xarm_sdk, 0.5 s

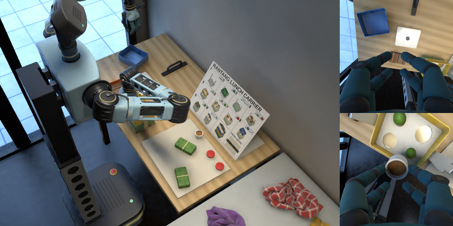R 250 -7 981, -8 13 -99, 49 -86 -15, 36, tips 19 -25 131, 19 27 131, -19 19 130, -19 -20 130. L 464 304 1146, 0 0 -100, 17 -99 0, 15, tips 19 15 131, 19 -15 131, -19 -15 131, -19 15 131. Base. Camera -182 -1055 2312, 34 53 -78, 84 -54 0
right.set_servo_cartesian([250.1, -6.8, 981.1, -171.4, 0.4, 30.0])
right.set_gripper_position(275)
right.move_thumb(18.8, -25.2, 131.1)
right.move_index(18.6, 27.1, 131.4)
right.move_middle(-18.6, 19.2, 129.9)
right.move_ring(-18.6, -20.0, 129.9)
left.set_servo_cartesian([464.1, 304.1, 1146.0, 179.9, -0.1, 9.6])
left.set_gripper_position(111)
left.move_thumb(18.6, 15.3, 130.8)
left.move_index(18.6, -15.5, 131.2)
left.move_middle(-18.6, -15.2, 131.5)
left.move_ring(-18.6, 15.0, 130.9)
base.move(0.0, 0.0, 0.0)

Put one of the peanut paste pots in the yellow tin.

right.set_servo_cartesian([269.5, 42.0, 946.3, -171.2, 0.1, 36.0])
right.set_gripper_position(167)
right.move_thumb(18.8, -22.7, 130.2)
right.move_index(18.6, 24.2, 130.3)
right.move_middle(-18.6, 22.5, 130.2)
right.move_ring(-18.6, -23.3, 130.3)
left.set_servo_cartesian([464.1, 304.5, 1145.8, 179.9, 0.0, 9.6])
left.set_gripper_position(112)
left.move_thumb(18.5, 15.9, 130.9)
left.move_index(18.6, -15.4, 131.3)
left.move_middle(-18.6, -15.1, 131.5)
left.move_ring(-18.6, 15.1, 130.9)
